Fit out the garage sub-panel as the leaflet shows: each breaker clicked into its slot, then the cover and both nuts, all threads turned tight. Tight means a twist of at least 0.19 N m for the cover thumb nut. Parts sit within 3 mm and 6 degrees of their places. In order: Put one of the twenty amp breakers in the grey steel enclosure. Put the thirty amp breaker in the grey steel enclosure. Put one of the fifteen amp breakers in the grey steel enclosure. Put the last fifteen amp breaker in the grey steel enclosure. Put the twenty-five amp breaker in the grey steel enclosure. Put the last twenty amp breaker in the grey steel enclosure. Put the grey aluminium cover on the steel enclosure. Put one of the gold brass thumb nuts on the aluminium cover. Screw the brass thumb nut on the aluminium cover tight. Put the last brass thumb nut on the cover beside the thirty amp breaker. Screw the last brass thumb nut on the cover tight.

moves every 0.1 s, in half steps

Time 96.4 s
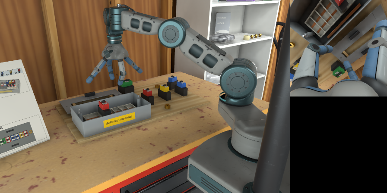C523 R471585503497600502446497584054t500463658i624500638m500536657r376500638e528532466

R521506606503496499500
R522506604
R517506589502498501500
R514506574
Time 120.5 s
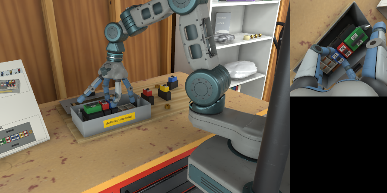C523 R469595467486599491448500586034t500472656i620500642m500526657r404500656e535503440

hold
hold
Rt500493499i503500497m500504499
Rt500495498
Rt500495498
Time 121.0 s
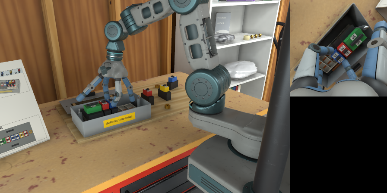C523 R469593467485599492448500586042t500468655i622500640m500529656r404500656e535502439

Rt500491500i503500497m500504499
Rt500494502i503500497m500505500
Rt500495502m500507501
Rt500498502i503500497m500507502
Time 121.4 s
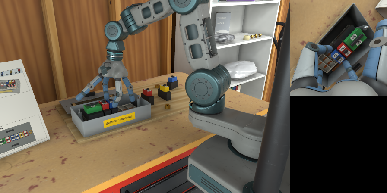C523 R469594467485599491448500586055t500461657i625500637m500535656r404500656e535502439

Rt500498501
hold
R500502500
Rm500501500
hold
R500500500i499500500
R500494500
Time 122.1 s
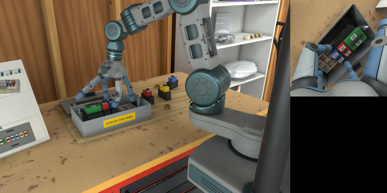C523 R469593467486599491448500586060t500459657i626500635m500539658r404500656e535502439

R500482500
R504466505500502500500i501500499
R512458514500506500500
R529464534501514498500
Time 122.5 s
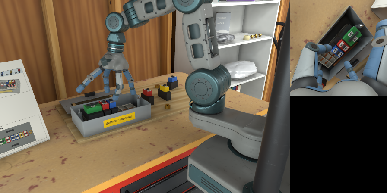C523 R471586469485599492451500587060t500459657i624500637m500539658r404500656e538502438

R547480554499522497500
R559492573499530497500
R569502583499534497500
R571506587499536497500
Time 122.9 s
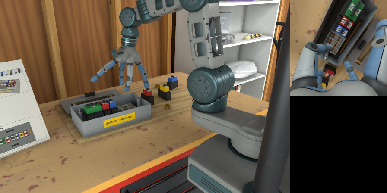C523 R482584482485599495469501595060t500459657i625500637m500539658r404500656e544501441

R571506587501536498500
R572504585501536498500
R572504585499538497500
R571504587499538497500
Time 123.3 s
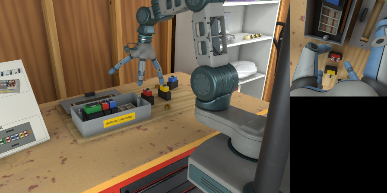C523 R499584503486599499499501600060t500459657i625500637m500539658r404500656e549502448

R571506587501536498500
R572506585501536498500
R572504585501536498500
R572506585500536496500
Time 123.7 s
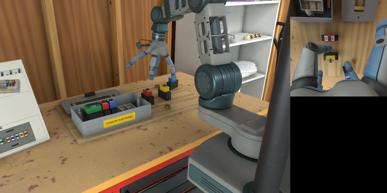C523 R514585522487599502526501597060t500459657i625500637m500539658r404500656e552503457

R571506587500536496500
R570506586501536498500
R572504585501536498500
R570504582501534498500
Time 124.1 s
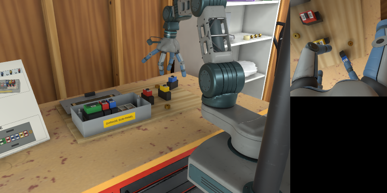C523 R529585540490599504550501586060t500459657i625500637m500539658r404500656e556507469

R562504575501532498500
R546504556501524498500
R528504535503516499500
R511502516
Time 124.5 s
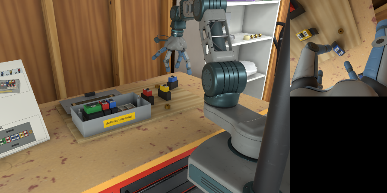C523 R538586551492599506564500577060t500459657i625500637m500539658r404500656e560512478

hold
hold
hold
hold
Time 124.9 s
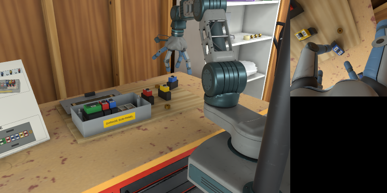C523 R538586551492599507563500577060t500459657i625500637m500539658r404500656e560512478

hold
Rt500504500i499500501m500498500r472500482
Rt500505499i499500502m500491498r474500483
Rt500503500i499500501m500498500r477500484
Rt500506498i499500502m500490497r493500494
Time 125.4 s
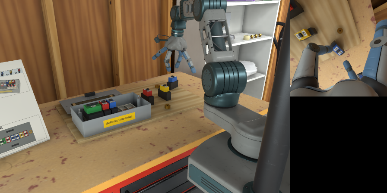C523 R538586551492599507563500577051t500463657i624500638m500534657r380500641e560512478

Rt500500501i499500500m500503501r496500497
hold
R500506500
R497516501500502500500t500499500
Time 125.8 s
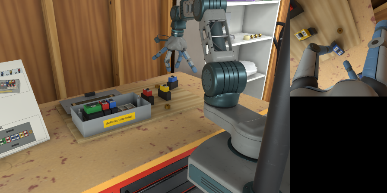C523 R538586552492599507563500577053t500464658i624500638m500536658r376500638e560512478

R496530502m500501500
R497548501500502500500
R498560499
R498554499
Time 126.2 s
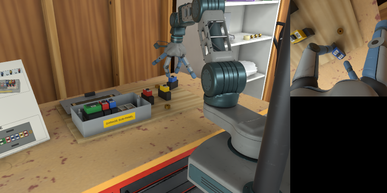C523 R538595552492599506564500576054t500463657i624500638m500537658r376500638e559514480

R500538500
R500520500
hold
hold
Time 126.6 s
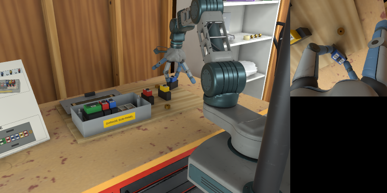C523 R537600552492599507565500576054t500463657i624500638m500537658r376500638e558515481

R501502498
hold
Rt500505500m500495500
hold
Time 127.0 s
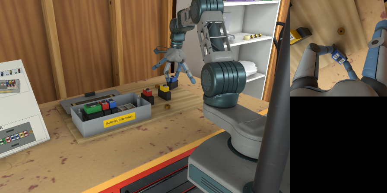C523 R538600552492599507564500576050t500466657i624500638m500535658r376500638e558514480

Rt500505500m500495500
Rt500505500m500495500
Rt500505500m500495500
Rt500505500m500495500
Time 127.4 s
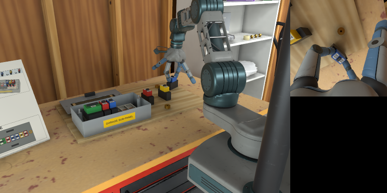C523 R538600552492599507565500576038t500472657i624500638m500529658r376500638e558514480

Rt500505500m500500499
Rt500502499m500495498
Rt500507496i498500502m500486494r503500502
Rt500512494i494500505m500477490r506500505
R500500500t500514493i493500506m500476489r507500506
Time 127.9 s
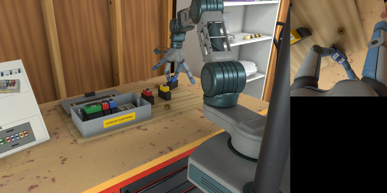C523 R538600552492599507565500576034t500474657i620500641m500527657r380500641e558514480

R500490500i493500506r507500505
R500474500i493500505r507500505
R500448500i493500505r507500505
R500428500i493500505r507500505
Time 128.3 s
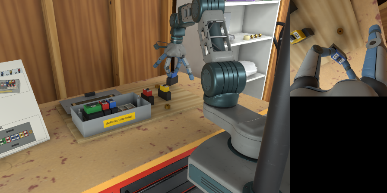C523 R538592552492599507564500576034t500474656i612500648m500527657r388500647e559513479

R500418500i493500505r507500505
R501422498498500499500i493500505r507500504
R500440500i495500503r507500504
R500464500i499500500r507500504
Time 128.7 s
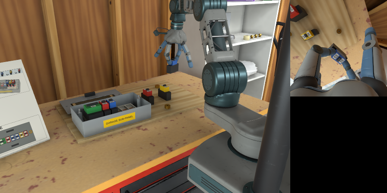C523 R537577552493600507565500576034t500474656i605500653m500527657r396500653e560512478

R500486500i502500499r507500504
R501498498i499500500
hold
hold
Ri496500502
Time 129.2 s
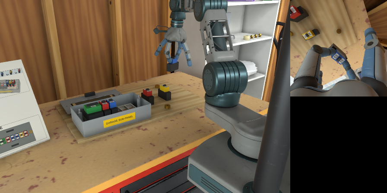C523 R538575552493600506565500576034t500474656i604500653m500527657r402500656e561512479

Ri495500502
hold
R498504499i496500502
hold
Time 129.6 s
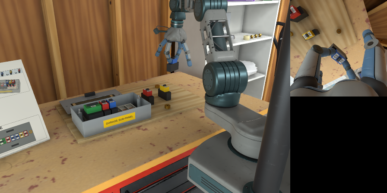C523 R537576552493600506565500576034t500474656i599500655m500527657r402500656e561512479

hold
hold
Rt500512495i507500496r495500497
Ri509500495r491500495
Ri509500495r491500495
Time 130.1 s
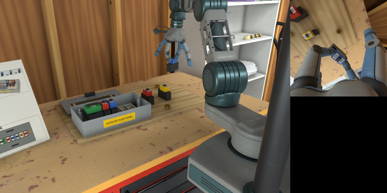C523 R537576552493600506565500576034t500474656i604500652m500527657r396500653e561512479

Ri509500495r491500495
Ri509500494r491500494
Ri509500494r492500495
Ri507500495r494500495
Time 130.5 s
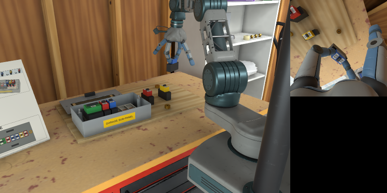C523 R537576552493600506565500576034t500474656i614500646m500527657r386500647e561512479

Ri507500494r495500496
hold
hold
R494502487500496500500
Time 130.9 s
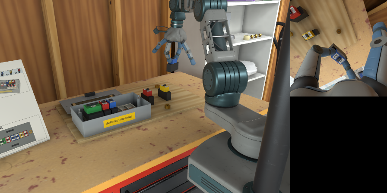C523 R537576552493600506565500576034t500474656i619500641m500527657r383500644e561512479

R481502473500490500500
R463502452500480500500
R450502435500470500500
R441502423500466500500
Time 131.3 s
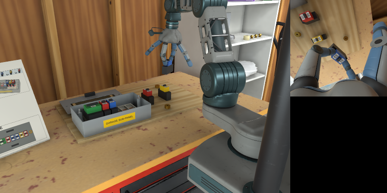C523 R529576541491599505550500586034t500474656i620500641m500527657r383500644e558508471

R438502416500464500500
R434502416500464500500
R435502417498464499500
R437502418498464499500
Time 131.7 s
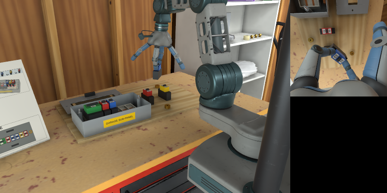C523 R515576523491600503526500597034t500474656i620500641m500527657r383500644e554504458

R437502418500464500500
R435502417500464500500
R435502417498462499500
R435502417498462499500
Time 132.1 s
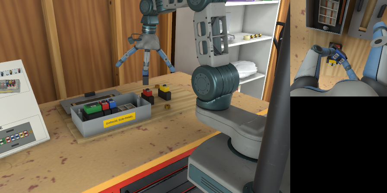C523 R502576505490600501498499600034t500474656i620500641m500527657r383500644e550501448

R437502418498464499500
R435500417499464502500
R435502417499464502500
R437502418500464500500
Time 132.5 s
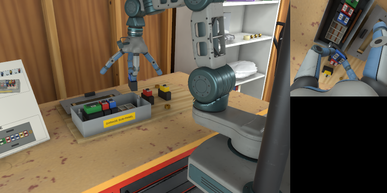C523 R488576487490600498472499596034t500474656i620500641m500527657r383500644e547501441

R439502419498464499500
R442502426498466499500
R451506438500472500500
R467520457499482502500
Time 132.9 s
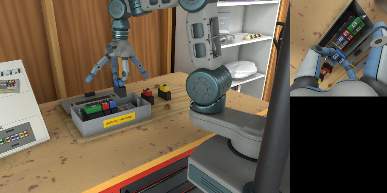C523 R476576472492600496451499587034t500474656i620500641m500527657r383500644e542501437

R484536476499490502500
R495552492
R498560499
R500548500
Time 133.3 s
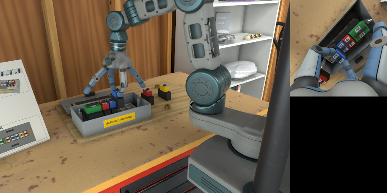C523 R475587470492600495448500586034t500474656i620500641m500527657r383500644e539501438

R502532501
hold
R501506498
R500502500
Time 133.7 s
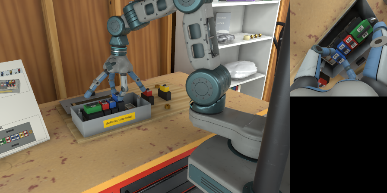C523 R475590470491600495448500586034t500474656i620500641m500527657r383500644e538502438

hold
hold
hold
hold
hold
hold
R500500500
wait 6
R501508498
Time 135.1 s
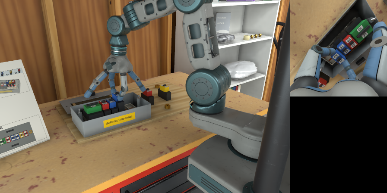C523 R475590471491600495448500586034t500474656i620500641m500527657r383500644e538502438

R502514497500498500500
R502524497
R502530501
R502530501
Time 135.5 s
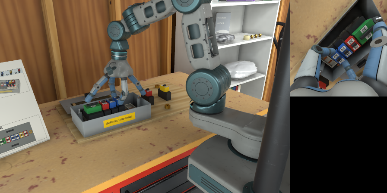C523 R475595470491600495448500585034t500474656i620500641m500527657r383500644e537502439

R500524500
R501518498
hold
R500512500
R500508500
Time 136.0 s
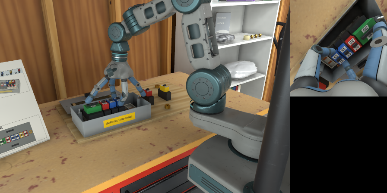C523 R475595470491599496448499585034t500474656i620500641m500527657r383500644e537502439

R501500498
R501492498
R501490498
hold
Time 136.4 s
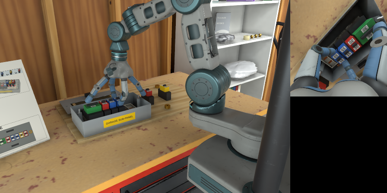C523 R475595470492600495448500585034t500474656i620500641m500527657r383500644e537502439

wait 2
R500496500t500506497i503500498m500488495r497500497
R500498500t500501500i501500500m500500499r499500500
R500500500t500498500i499500500m500502500r501500501
Rt500496500i498500501m500504500
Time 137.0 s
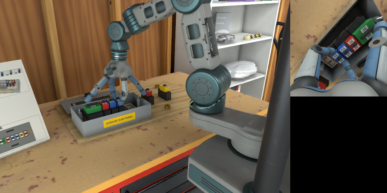C523 R475594470491600495448500585037t500473657i622500640m500529657r381500642e537502439

R500494500t500492500i500500499m500508500r500500499
R503484499t500492500i502500498r496500497
R504470500i501500499m500505500r494500495
R509460505i500500501
